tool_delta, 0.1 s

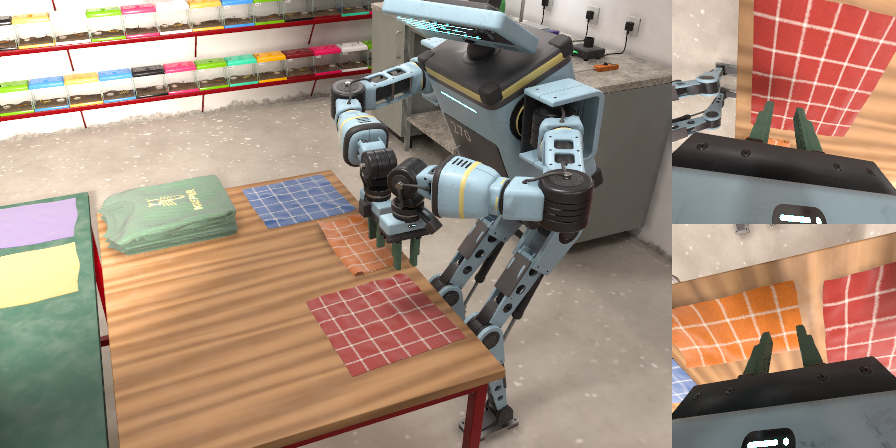R 88 835 1356, -1 100 1, 39 2 -92, 34. L 142 783 1170, 0 100 0, -93 0 -36, 29. Base. Camera 1693, -1 50 86, 100 2 0

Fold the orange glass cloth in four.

R498509514503499500500 L500500500 B500500500
